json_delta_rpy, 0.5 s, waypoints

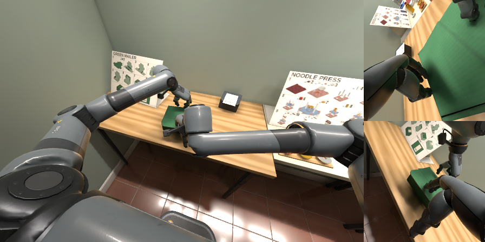R 437 123 923, 0 1 -100, 85 52 1, 96, tips 17 -13 122, 29 107 123, 6 108 124, -13 40 67. L 651 195 899, 26 18 -95, -25 96 11, 25, tips 17 -26 124, 25 -67 125, 6 -67 125, -13 -41 67. Head 18 47. Camera 127 24 1351, 65 21 -73, 31 -95 0

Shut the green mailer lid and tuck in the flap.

{"right": {"position": {"x": -9.5, "y": -0.9, "z": -64.1}, "rotation": {"roll": -0.1, "pitch": 0.0, "yaw": -0.4}, "thumb": {"thumb_x": -0.1, "thumb_y": -0.1, "thumb_z": 0.0}, "index": {"index_x": -0.4, "index_y": -0.7, "index_z": 0.2}, "middle": {"middle_x": 0.0, "middle_y": -1.0, "middle_z": 0.3}, "ring": {"ring_x": -0.1, "ring_y": 0.0, "ring_z": -0.5}}, "left": {"position": {"x": -0.6, "y": 0.5, "z": -6.8}, "rotation": {"roll": -0.1, "pitch": -0.2, "yaw": 0.0}, "grip": 0.27, "thumb": {"thumb_x": 0.1, "thumb_y": 0.0, "thumb_z": 0.0}, "index": {"index_x": 0.1, "index_y": -0.6, "index_z": 0.9}, "middle": {"middle_x": 0.0, "middle_y": -0.2, "middle_z": 0.1}, "ring": {"ring_x": -0.2, "ring_y": 0.5, "ring_z": -0.8}}}
